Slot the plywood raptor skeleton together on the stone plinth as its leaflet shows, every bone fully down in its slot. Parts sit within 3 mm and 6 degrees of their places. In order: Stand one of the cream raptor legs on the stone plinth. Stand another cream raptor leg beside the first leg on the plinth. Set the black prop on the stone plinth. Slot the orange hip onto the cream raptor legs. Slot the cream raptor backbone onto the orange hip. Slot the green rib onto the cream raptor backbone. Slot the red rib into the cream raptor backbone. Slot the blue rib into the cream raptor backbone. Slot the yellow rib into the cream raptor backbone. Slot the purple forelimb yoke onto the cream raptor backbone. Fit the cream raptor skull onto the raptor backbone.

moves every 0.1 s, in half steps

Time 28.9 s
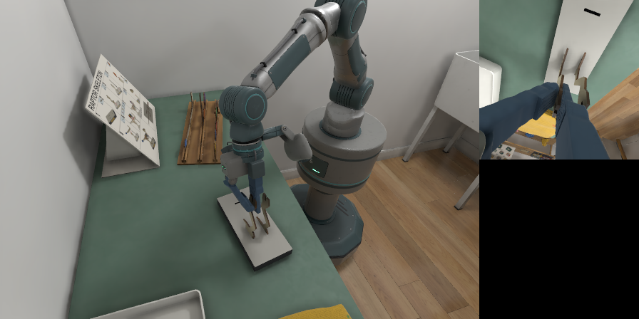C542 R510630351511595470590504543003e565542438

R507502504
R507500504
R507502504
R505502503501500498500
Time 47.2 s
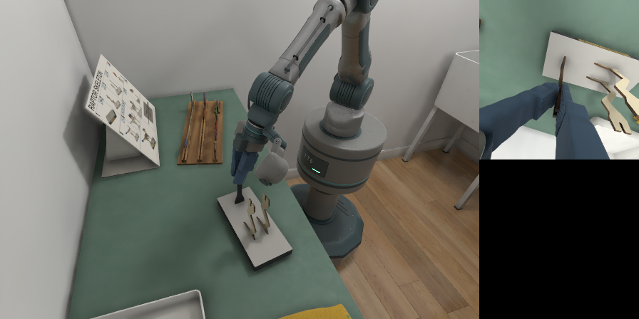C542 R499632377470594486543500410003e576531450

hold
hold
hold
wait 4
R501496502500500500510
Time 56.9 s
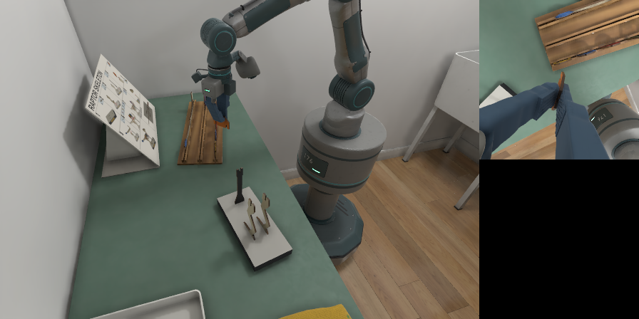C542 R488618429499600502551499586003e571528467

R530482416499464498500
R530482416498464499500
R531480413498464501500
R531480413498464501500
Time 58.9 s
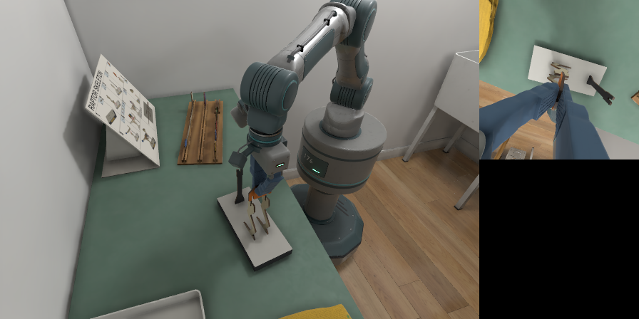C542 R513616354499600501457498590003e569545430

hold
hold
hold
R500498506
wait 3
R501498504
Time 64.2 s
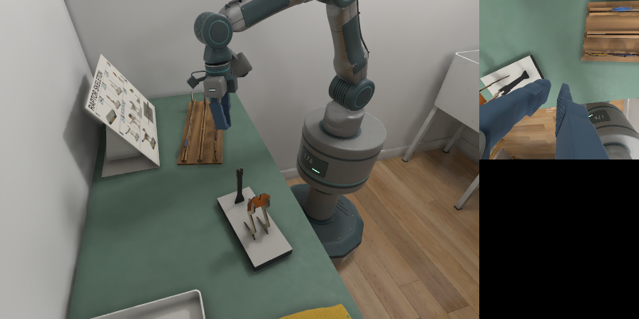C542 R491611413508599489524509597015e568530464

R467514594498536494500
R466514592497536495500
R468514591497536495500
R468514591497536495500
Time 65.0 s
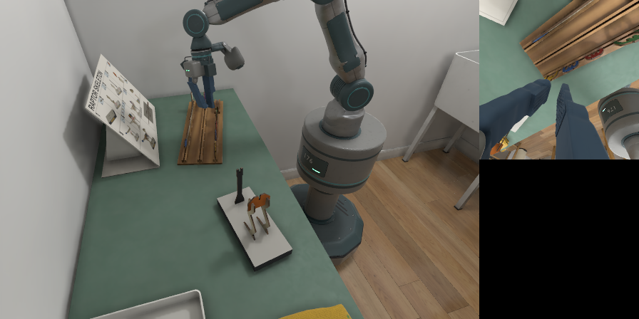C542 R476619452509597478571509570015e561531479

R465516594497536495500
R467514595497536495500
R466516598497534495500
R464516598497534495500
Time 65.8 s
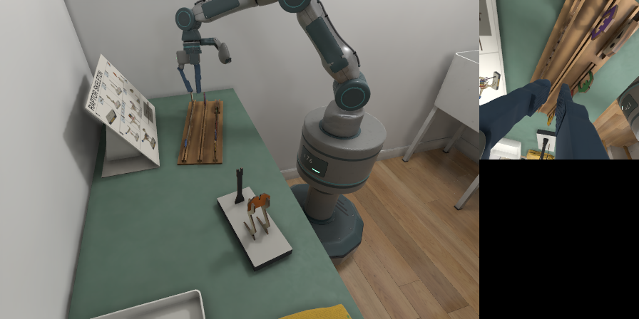C542 R459627494504595469597504525015e547540498

R467518594497526497500
R468520589499522496500
R474520573499518498500
R481520555500514500500
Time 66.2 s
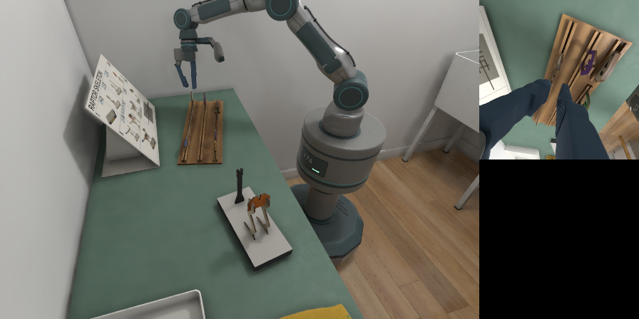C542 R452632514502594466600501507015e540549507

R490516532500510500500
R496514516
hold
R502500501
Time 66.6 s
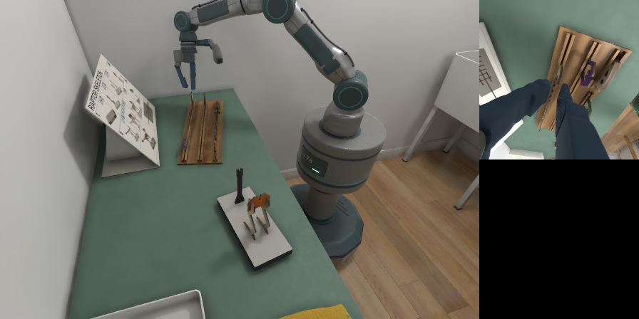C542 R450634517501594466600501504015e538552510

hold
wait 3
R503496497
R505496495
hold
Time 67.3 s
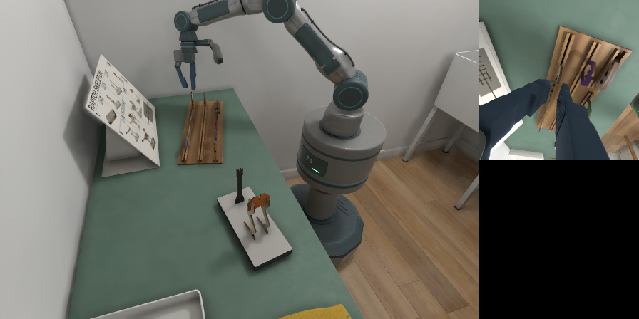C542 R450635517501594466600501504015e538551510

hold
hold
R504504499
R504512499
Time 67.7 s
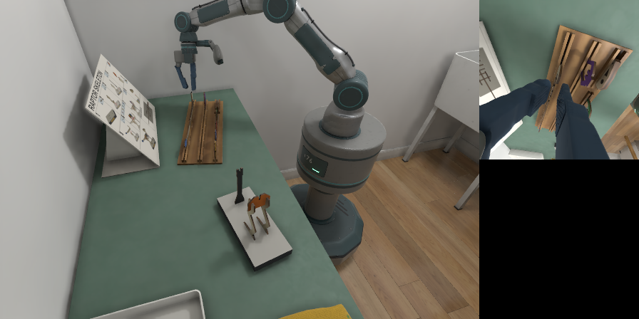C542 R451635516501594466600501504015e538551510

R502526499
R502538499
R502546499
R502542499
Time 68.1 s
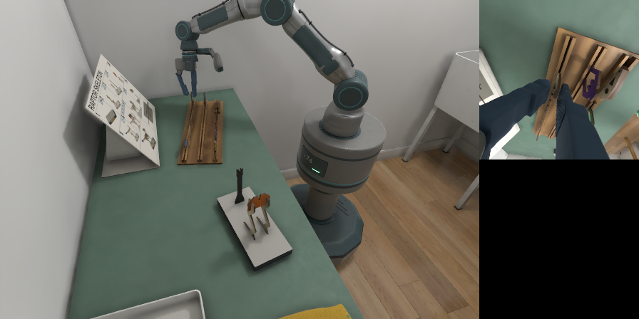C542 R450644517501594466600501504015e536553510

R500536500
R502530499
R499520498
R499508498
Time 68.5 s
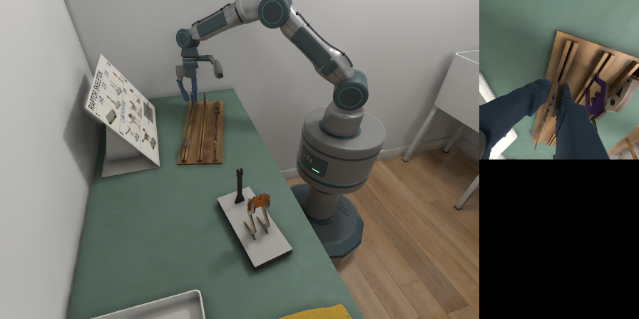C542 R450650516501594466600501504015e534556511

hold
hold
R502498501500502500485
hold
hold
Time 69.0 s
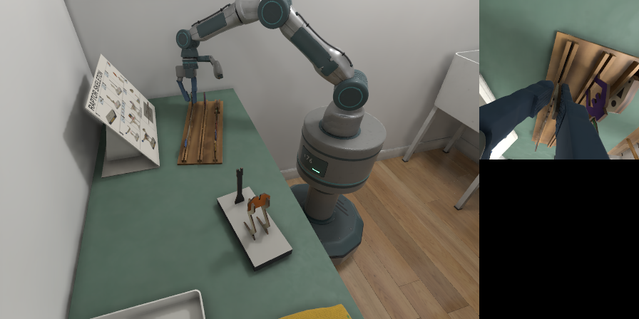C542 R450651517501594466600500503003e534556511

hold
hold
hold
R504486499
R504472499
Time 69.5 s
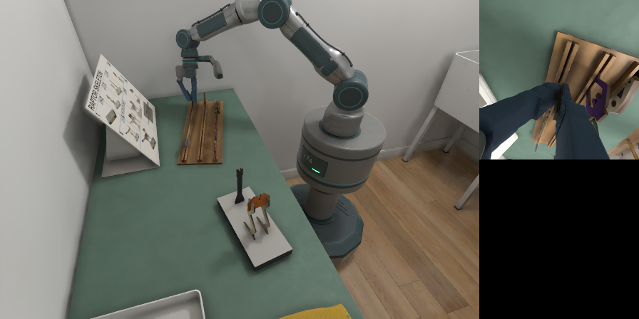C542 R450651517501594466600501503003e534556511

R504448499
R503428497500498500500
R509410485500496500500
R514402467500494500500
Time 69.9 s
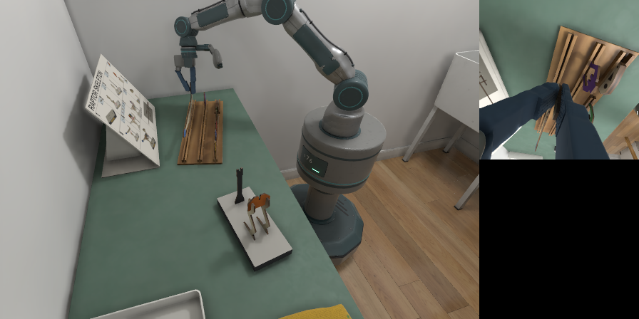C542 R450639516501594466600501504003e537552509

R523408444500494500500
R530424426500492500500
R534442410498492499500
R537456404498492499500
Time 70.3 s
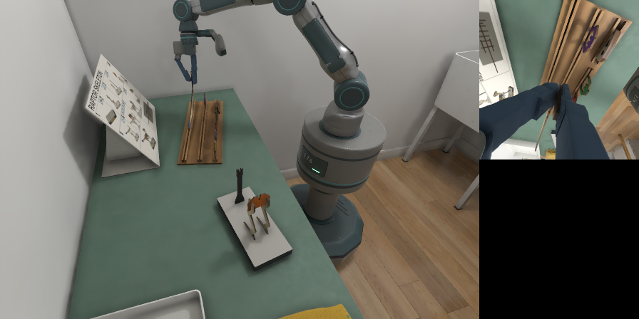C542 R456620501502594467600501509003e545542501

R540468401498490499500
R541474398500490500500
R541476396500490500500
R541478396498490499500
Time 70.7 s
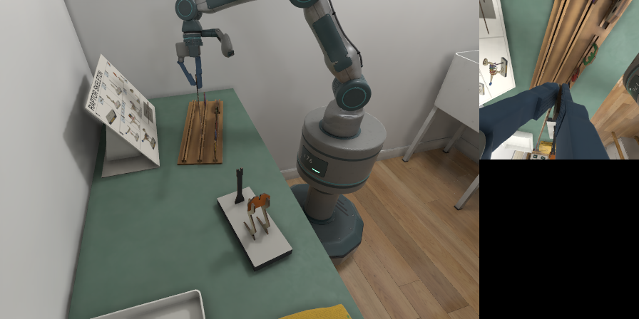C542 R464615479505594467599500516003e553535492

R541480396498490499500
R541480396498490501500
R540480394498490501500
R541480396498490499500
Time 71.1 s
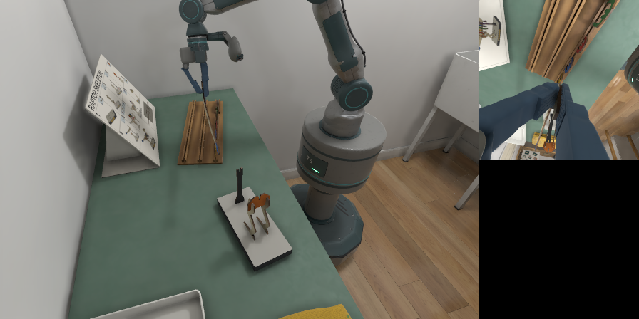C542 R472611457507594467597500523003e560531483

R539482397499488498500
R541480396500488500500
R540480394498490501500
R541480396498492501500
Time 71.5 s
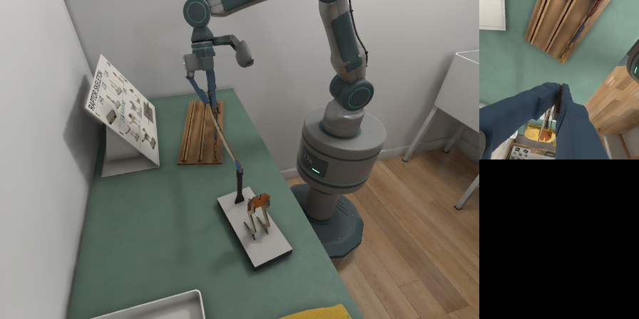C542 R480608435510594468595500531003e564529476

R541480396498492499500
R541480396498490499500
R541484396498490499500
R539486397498492501500
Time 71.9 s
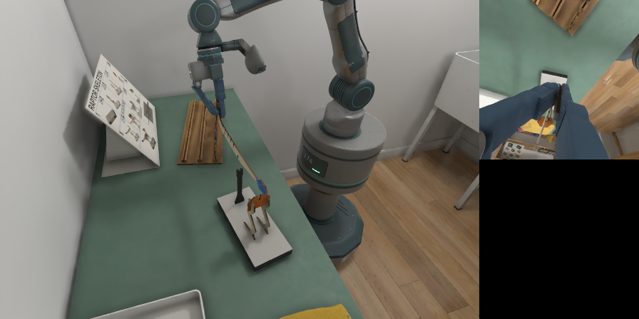C542 R488605412513594469593499537003e566529468

R540490399498494501500
R537494405498494501500
R529506422498494499500
R522516442498496499500
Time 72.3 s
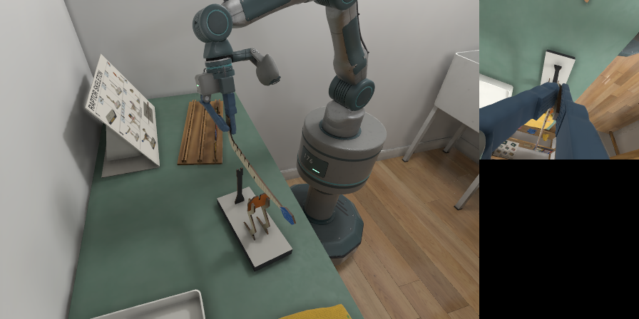C542 R496604393514594470591499542003e567531461

R512518468
R508516490498498501500
R502508499
R501502502
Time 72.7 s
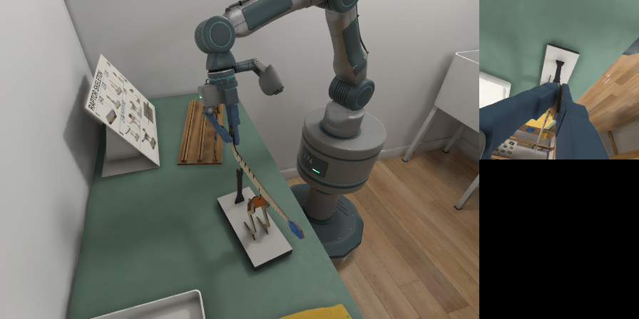C542 R497608388515594469590500543003e566532459

hold
R502498501
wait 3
R501498504
hold
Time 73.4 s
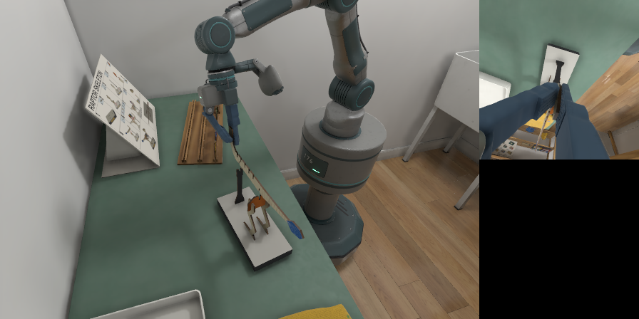C542 R497608388515594469590500543003e566532459

hold
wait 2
R502502499
R502506499
R502510501
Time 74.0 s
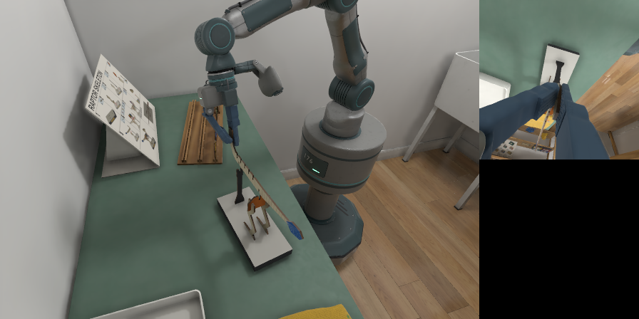C542 R497609388515594469590500543003e566532459

R502510501
R502508501
R502508499
R501508502
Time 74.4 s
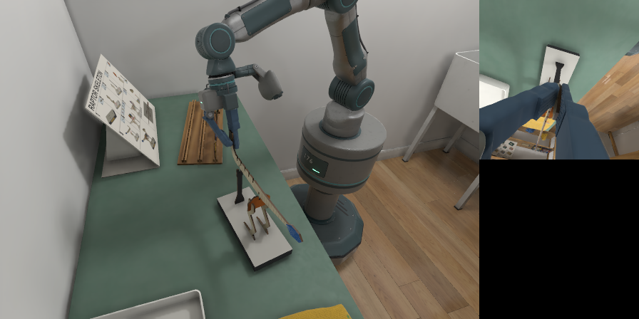C542 R497611388515594469590500543003e566532458

R501508502
R502508501
R502510501
R502510501
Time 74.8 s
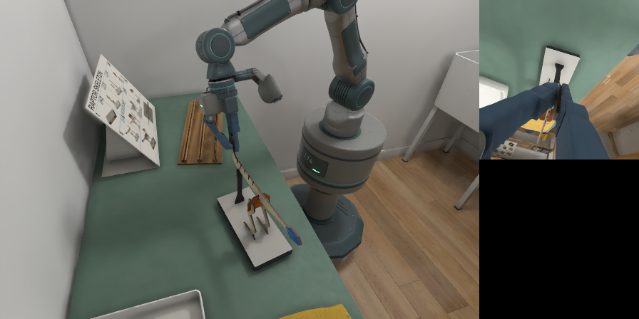C542 R497614388515594469590500543003e565533458

R502508501
R502508501
R502508499
R500510500
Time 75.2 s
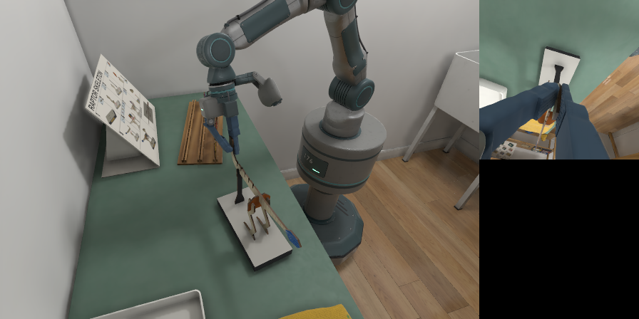C542 R497616388515594469590500543003e565533458

R501508502
hold
R502498501
hold
hold
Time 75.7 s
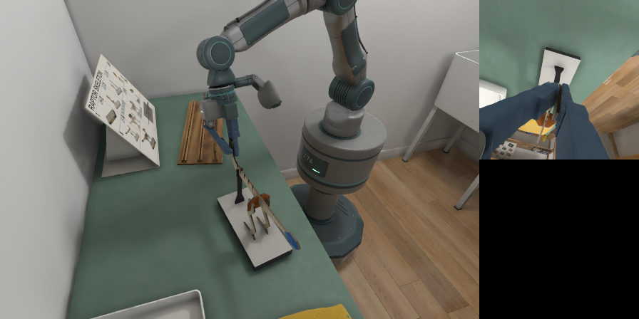C542 R497618388515594469590500543003e565533458

R502498501500500500510
R502498501500500500506
hold
hold
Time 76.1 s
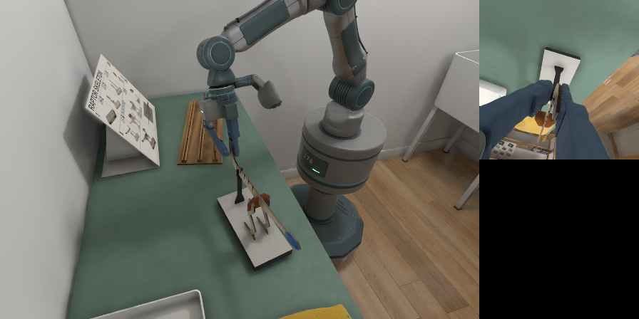C542 R497618388515594469590500543012e565533458

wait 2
R504488501
R505476503
R505454503
R502434501500500500540
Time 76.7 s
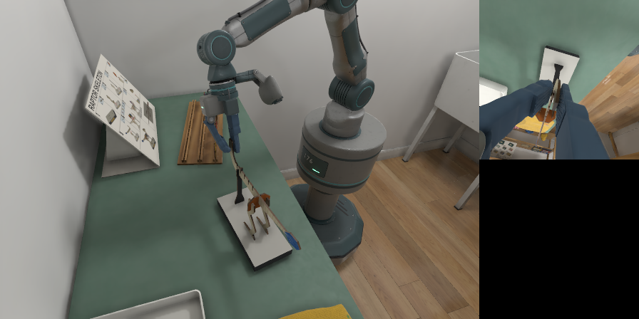C542 R498613388515594469590499543012e566532459

R502412501500504500540
R501402504500510500540
R497404513500518500540
R495420528499526498516
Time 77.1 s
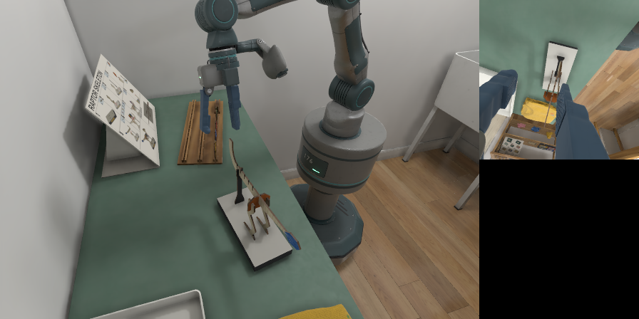C542 R497594389513594468593500536064e569530461

R492448550499530498500
R489474567499532498500
R487498576499534498500
R484514574499536498500
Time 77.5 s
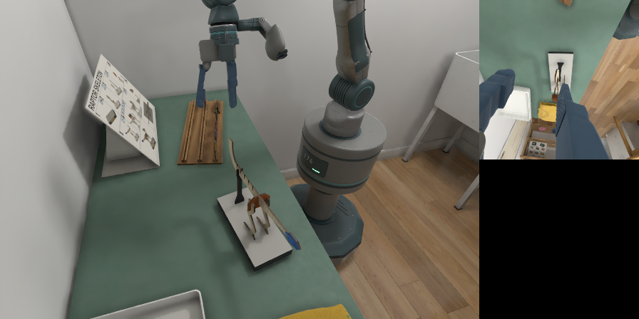C542 R495588402506594465599498513065e575526468

R486522572499536498500
R487526568499536498500
R490528563500536500500
R489530561502536499500
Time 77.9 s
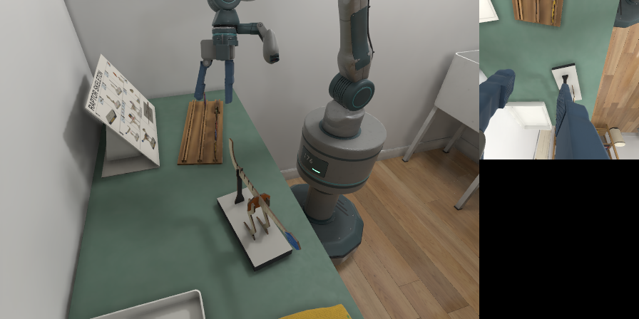C542 R492594416498593464599496486065e580523475

R489530561502536499500
R489530559501536498500
R491530558499536498500
R491530558499536498500
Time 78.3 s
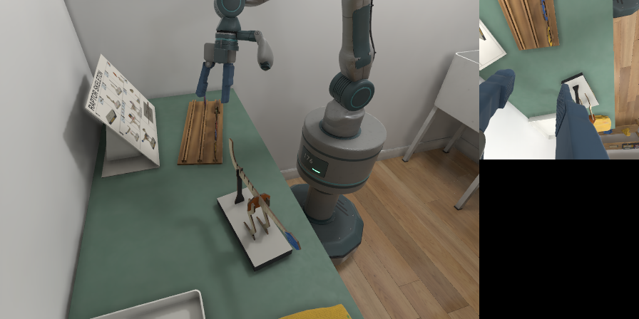C542 R489601429490593465592495460065e584522479

R492528558502536499500
R492528556502536499500
R490528556499538498500
R491530558499538498500
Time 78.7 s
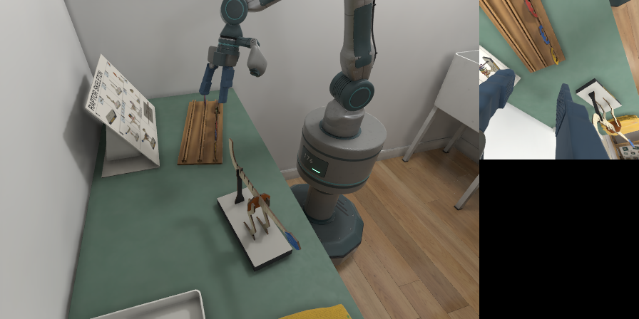C542 R486607441483593469577493437065e586521481

R491530560502536499500
R491530560502536499500
R491530560499536498500
R489530561499536498500
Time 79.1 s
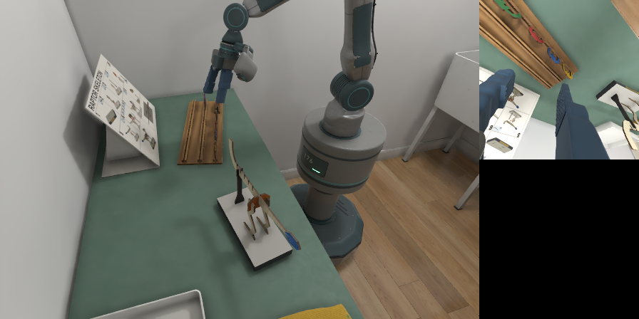C542 R484614454476594474557492418065e587521483

R490532563502536499500
R490536565502536499500
R491538567502536499500
R489542569501536498500
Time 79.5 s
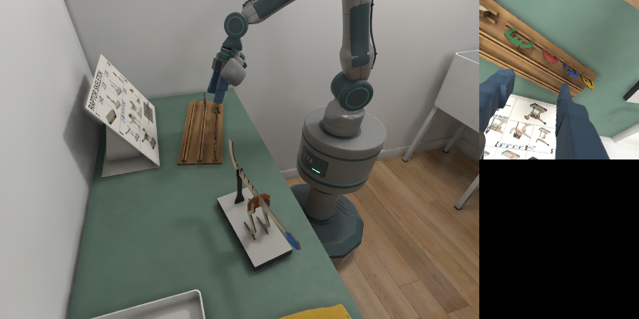C542 R481621466472594480537491407065e585521485

R489546569499536498500
R491548567500532500500
R493546553502526499500
R498542538502520499500
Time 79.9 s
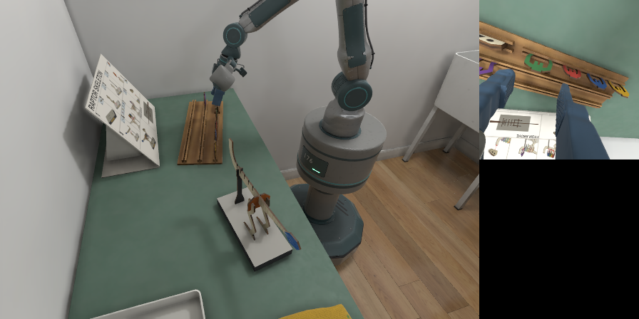C542 R478632480469594487513490401065e579523487

R499532521502514499500
R500520508501508502500
R502508501501504502500
hold
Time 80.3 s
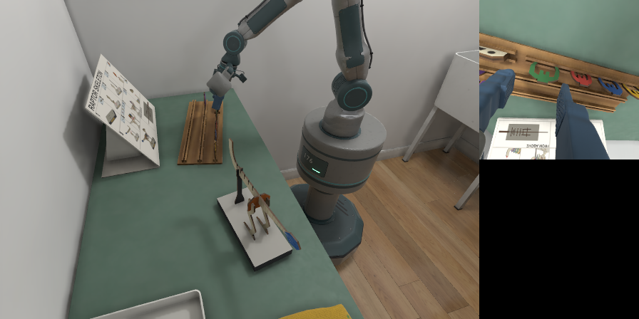C542 R478638484468594490503490401065e576524488

hold
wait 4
R501496498
hold
hold
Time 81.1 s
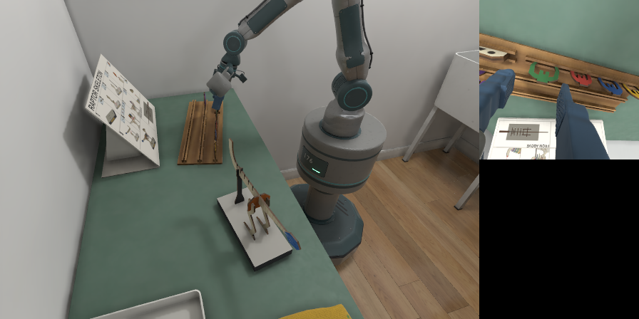C542 R478638484468594490503491400065e577524488

hold
R504504499
R504512499
R502526499
R502534501
